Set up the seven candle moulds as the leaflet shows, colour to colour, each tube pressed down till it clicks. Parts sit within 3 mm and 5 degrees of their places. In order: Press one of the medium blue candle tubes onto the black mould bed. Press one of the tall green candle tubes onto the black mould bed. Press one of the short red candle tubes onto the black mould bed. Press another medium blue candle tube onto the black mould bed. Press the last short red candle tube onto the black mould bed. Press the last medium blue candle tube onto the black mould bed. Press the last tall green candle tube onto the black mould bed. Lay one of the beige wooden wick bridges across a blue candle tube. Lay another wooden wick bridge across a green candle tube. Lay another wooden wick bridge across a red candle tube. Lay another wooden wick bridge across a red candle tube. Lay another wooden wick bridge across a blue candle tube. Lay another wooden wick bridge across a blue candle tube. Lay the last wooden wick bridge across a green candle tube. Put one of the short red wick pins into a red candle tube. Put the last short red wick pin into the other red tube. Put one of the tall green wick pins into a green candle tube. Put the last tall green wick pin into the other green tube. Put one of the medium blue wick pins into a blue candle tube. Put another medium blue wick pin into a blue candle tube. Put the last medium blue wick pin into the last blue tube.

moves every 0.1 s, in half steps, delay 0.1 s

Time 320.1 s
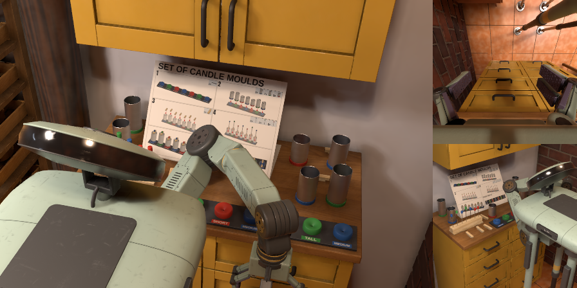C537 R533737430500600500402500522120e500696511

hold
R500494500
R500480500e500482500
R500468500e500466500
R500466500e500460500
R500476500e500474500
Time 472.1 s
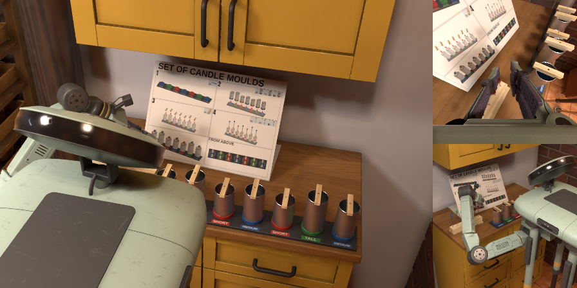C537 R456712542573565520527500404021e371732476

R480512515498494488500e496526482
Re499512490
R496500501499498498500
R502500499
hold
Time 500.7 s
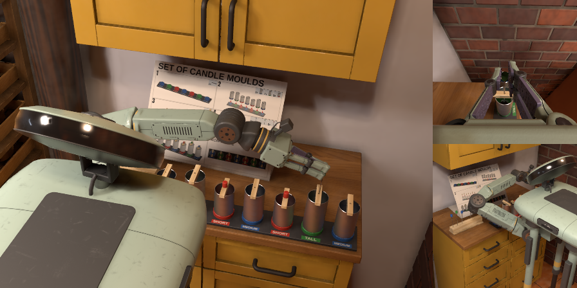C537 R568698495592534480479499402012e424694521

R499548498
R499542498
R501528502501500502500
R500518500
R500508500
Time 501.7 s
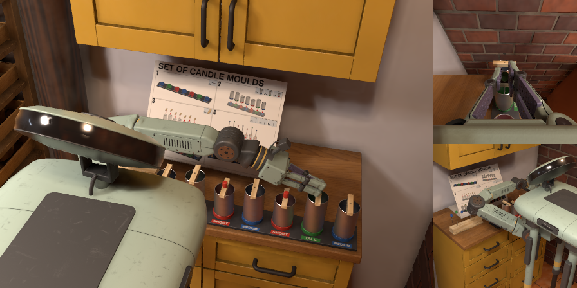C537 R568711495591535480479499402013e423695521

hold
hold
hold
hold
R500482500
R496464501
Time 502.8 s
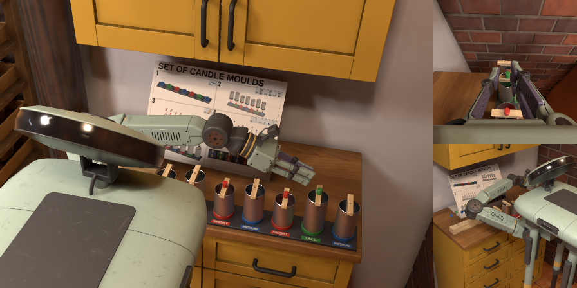C537 R558703500591538482482499402022e416699519

R400498542499492509500
R398498543499492509500
R398498543501492508500
R398500543501492508500
R398502541501492508500
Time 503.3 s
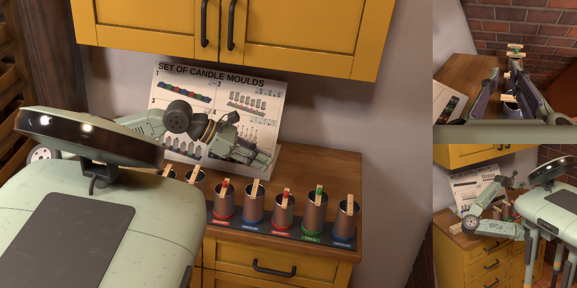C537 R532703511589544489489497401022e397711509

R398502541501492508500
R396502542500490506500
R395500540498490507500
R393502541499490509500
R395502540501490508500
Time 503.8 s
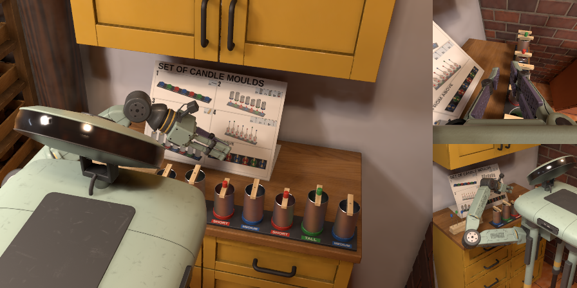C537 R505703522587549496498497400022e383721496

R395502540500490506500
R397502537500490506500
R395502538500490506500
R393504539500490506500
R396504536502490506500e481506458
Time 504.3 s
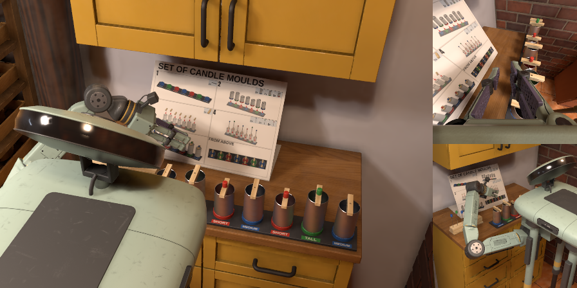C537 R477703532585553505507498400022e375728483

R396504536502490506500
R393504534499490504500
R393504534499488504500
R391504535501488504500
R395504532501488504500
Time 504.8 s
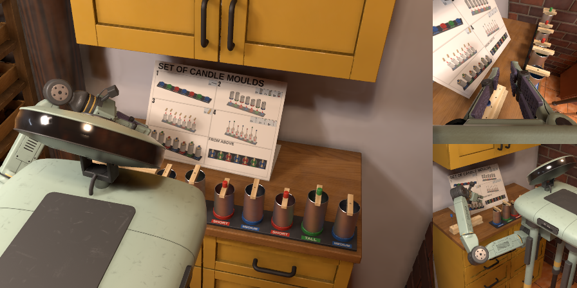C537 R450704541582556513516499401022e371731474

R395506532501488504500
R395508534501488504500
R401510532501490504500e495488485
R410510528499490504500e497488491
R427508523499492503500e498488494
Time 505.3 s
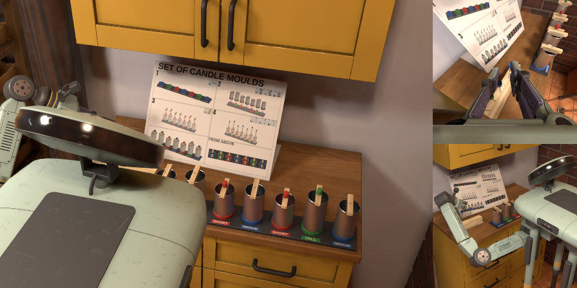C537 R423706549579557521526500403022e369731469

R445506519501494502500e500494500
R460506514501494502500e499496498
R479504507
hold
hold
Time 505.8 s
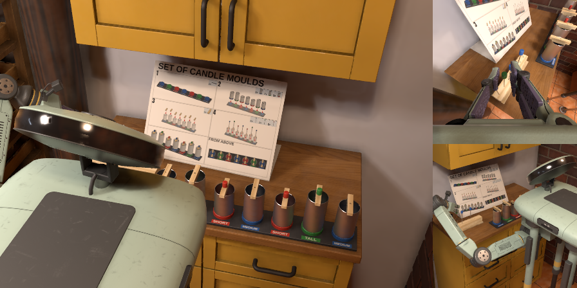C537 R412707553578558525530500405022e369729468

hold
hold
R508514504
R513526506
R513528506
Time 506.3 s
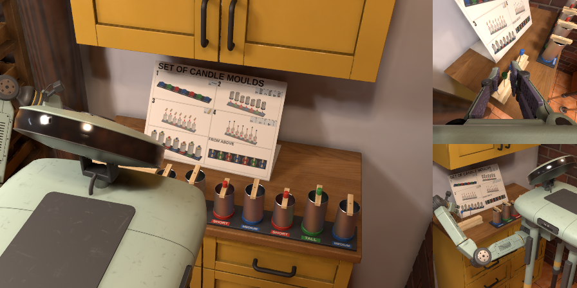C537 R413709553578558525530501405022e369730468

R510522505
R507514502
hold
hold
R500498500500500500485
hold
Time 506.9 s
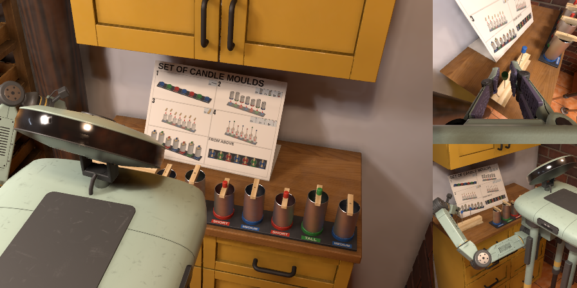C537 R415713554578558525530501405022e369733468

hold
hold
hold
hold
hold
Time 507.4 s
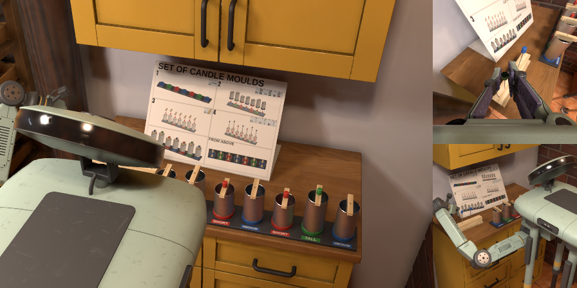C537 R415713554578558525530501405013e369733468

hold
R499484498
R499468498
R499456498
R499456498
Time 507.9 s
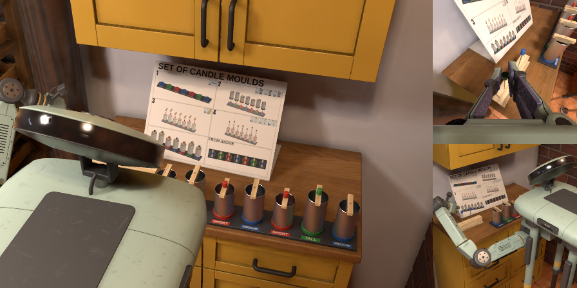C537 R415709554578558525530501405013e369731469

R501456491
R508456480498502501500
R523458463497504503500
R539458447495506504500
R560460441497508503500
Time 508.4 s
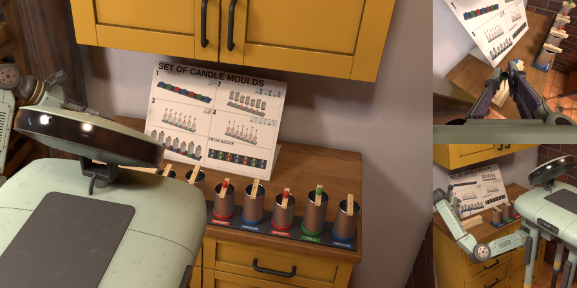C537 R417698550577559523529500404013e369723469

R577460442497510503500e499472485
R588462449498510501500e502474499
R593464456498510501500e504474507
R596466461499510498500e507474514
R597468463501510497500e510472516
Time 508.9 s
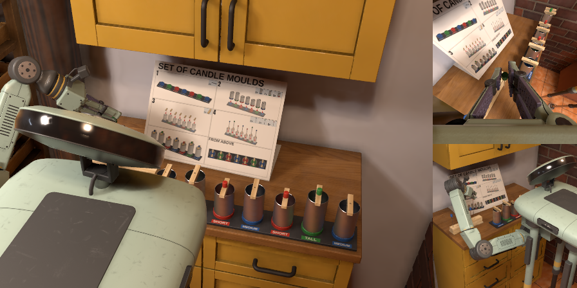C537 R436688535577562516522499402013e369716467

R595468461501510497500
R594470459501510497500
R596474459501510497500
R600480458499510498500
R600486458499510498500
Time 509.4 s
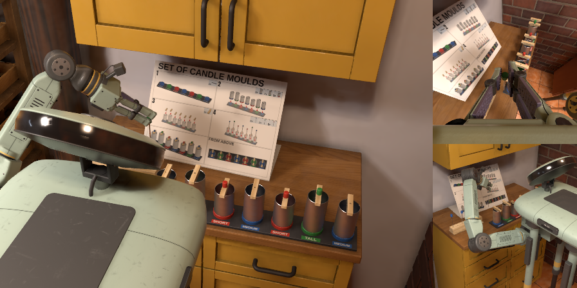C537 R461680525578561510514499401013e372708472

R594492459499510498500e517470524
R583498465501508497500e515472520
R571502472501506497500e513482519
R550504479499506498500e511488515
R533502486499504498500
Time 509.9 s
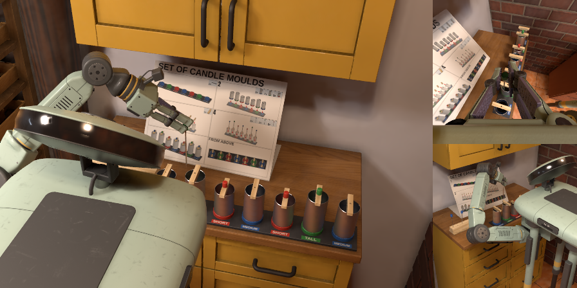C537 R486679514579561504506499400013e377700479

R519500494
R508500497
hold
hold
hold
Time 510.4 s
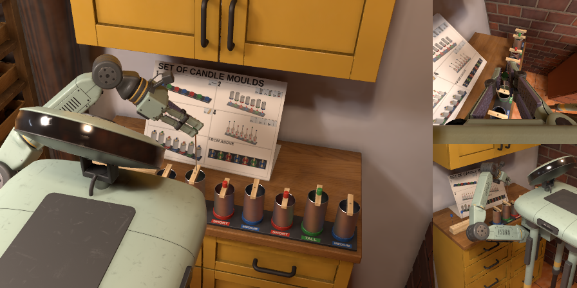C537 R489679513580560503504499400013e378699479

R498502501
R497502499499500503500
R499504498
R500506500
R500510500
R500510500
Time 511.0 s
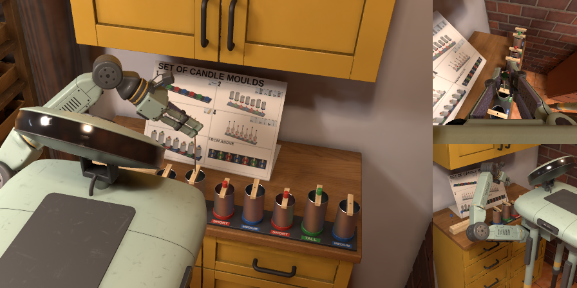C537 R489680512579561503504498400013e378699479

R500510500
R500510500
hold
hold
hold
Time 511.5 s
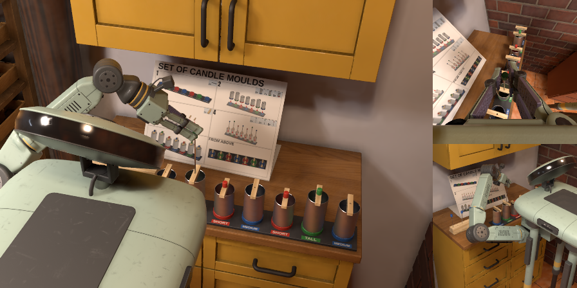C537 R489682512579561502504498400013e377701479

R500518500
R501538502
R501550502
R500554500
R500558500
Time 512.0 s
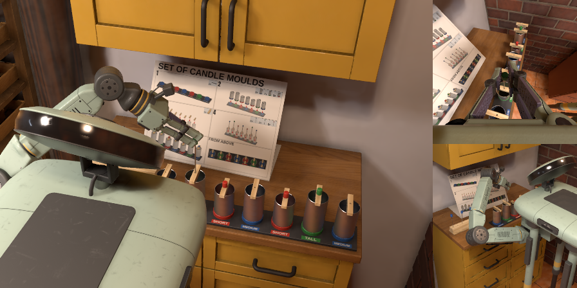C537 R489689513579561502504498400013e376705479

R500560500
R500560500
R500556500
R498548501e491524486
R498540501
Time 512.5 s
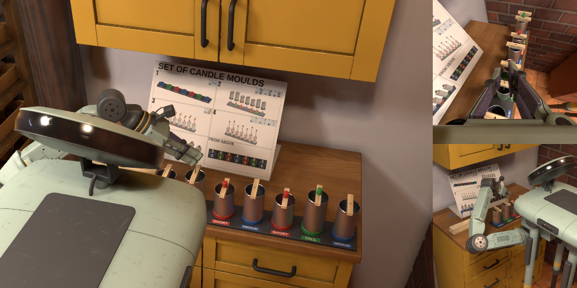C537 R489705513579561502504498400013e372717476

R500528500
R500518500
R500508500
hold
R500500500
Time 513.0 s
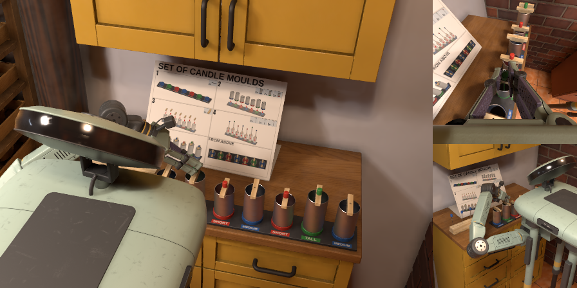C537 R489711513579561502504498400013e371719475

hold
R500500500500500500510
R500500500500500500509
hold
hold
hold
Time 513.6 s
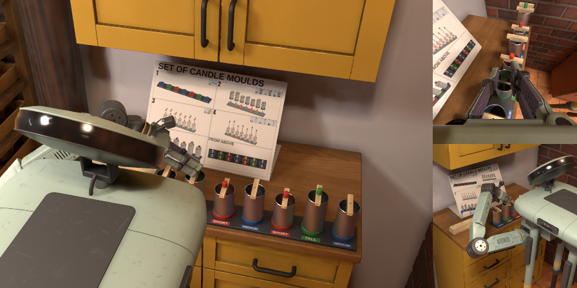C537 R489711513579561502504498400022e371719475

hold
R500482500
R496464501
R480466511
R461476522502498499500
R439486538
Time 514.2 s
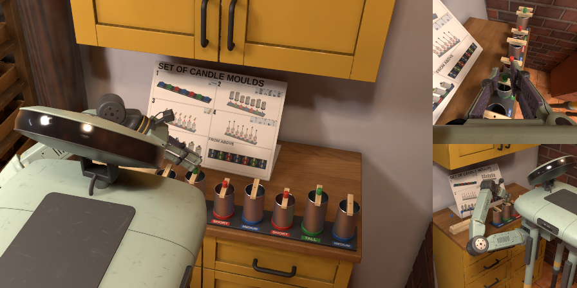C537 R486705514579561503504498400022e372717475

R421494548502496499500
R412502558503496501500
R407504561503496501500e492522482
R406508564501496502500
R406512564501494502500
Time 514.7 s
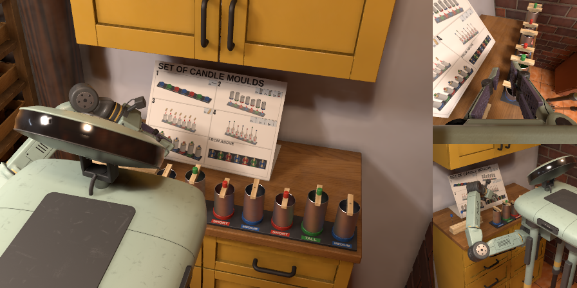C537 R465704528579561506508500400022e370724471

R407516563501494502500
R412518564503494501500
R422520556
R434520548501496502500
R455518534
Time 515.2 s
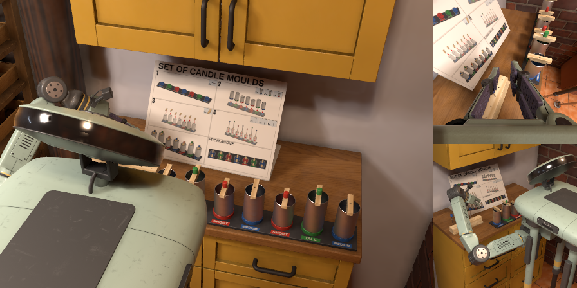C537 R444708542579561510511501401022e370728472

R469516526
R484510514501498502500
hold
hold
hold
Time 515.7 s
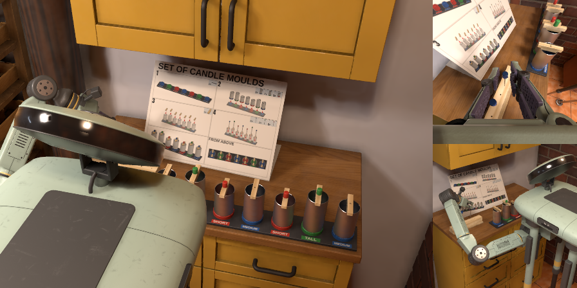C537 R437711548578561511513501401022e370729473

R507512502
R513526502
R515530501
R511522502
R507512502
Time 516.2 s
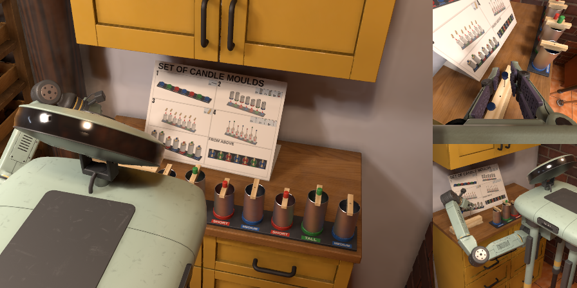C537 R440715548578561511513501401022e370732472

hold
hold
R499500498500500500485
hold
hold
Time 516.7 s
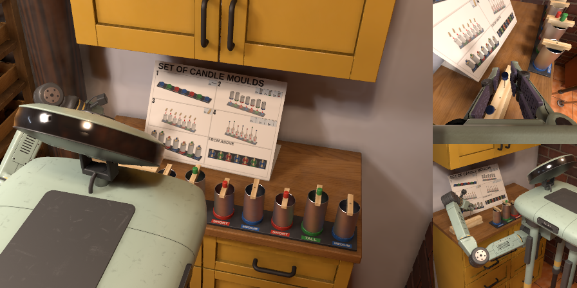C537 R440716548578561511513501401020e370733472

hold
hold
hold
hold
hold
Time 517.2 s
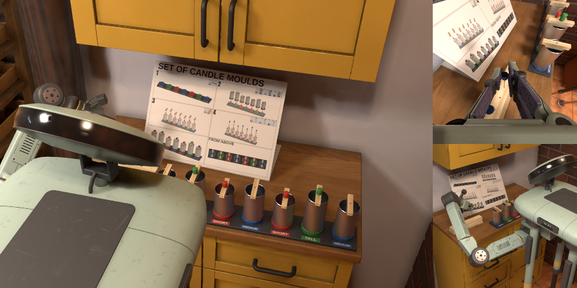C537 R440716548578561511513501401013e370733472

R500484500
R500466500
R500456500
R504454499
R509454497
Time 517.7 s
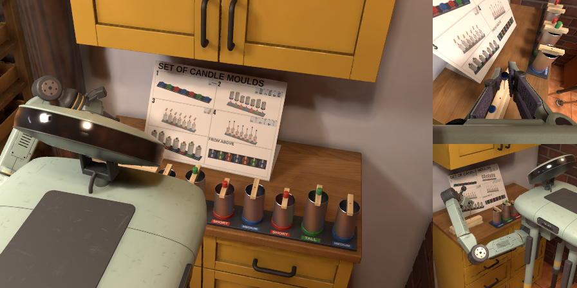C537 R440708548578561511513501401013e371727474

R520454491502502499500
R542456479504504499500
R562456470504506499500
R581458464504508499500
R588460461503510497500
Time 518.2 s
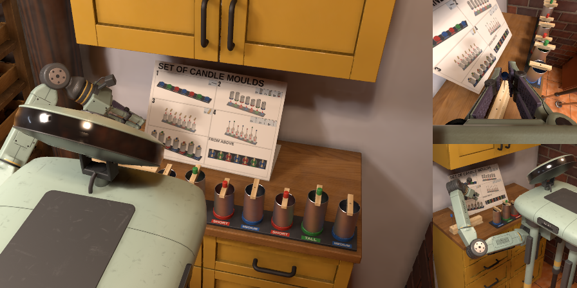C537 R450698543578561510510503401013e372722477

R592464460505510496500
R591466458505510496500
R595466457505510496500e519464525
R595470457503510497500
R595474457503510497500
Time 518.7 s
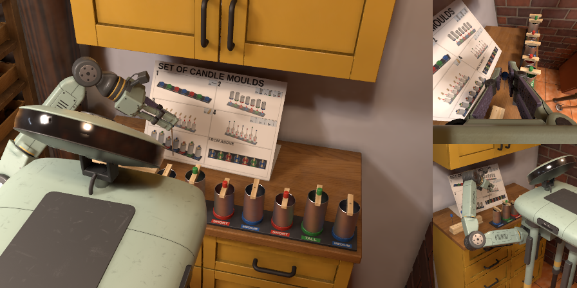C537 R477688531580560505500508400013e377712484

R595476457501512497500
R596482454499512498500
R596486454497512499500
R598492452496512499500e539456535
R596498452494512500500
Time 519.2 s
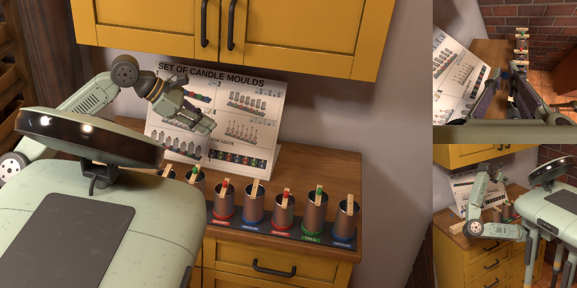C537 R500683520581559497491507401013e384704493

R593504451494510500500
R589508451492510503500
R576510457492510503500
R566510465494510500500
R549510475496506499500
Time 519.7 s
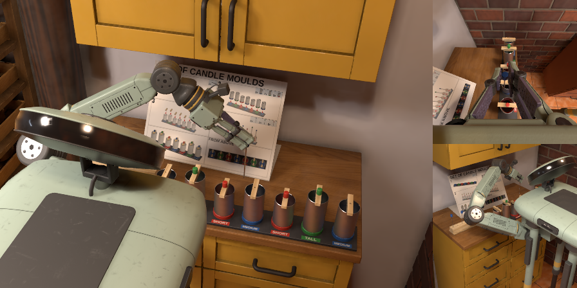C537 R525685507578560484480500402013e399692503

R532508483496504501500
R518504492
hold
hold
hold
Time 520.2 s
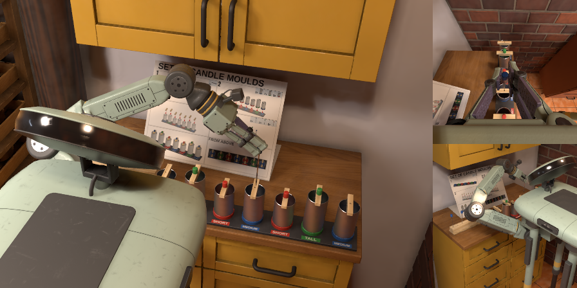C537 R529686504578560482478498402013e402691505

hold
R497504499
R497508499
R497510499
R500510500
R500512500
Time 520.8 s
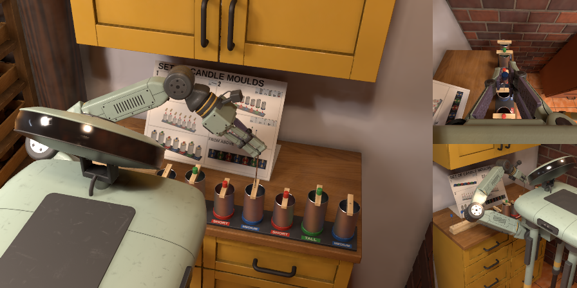C537 R529688504578560482478498402013e401692505

R500510500
hold
R500502500
hold
hold
R500518500
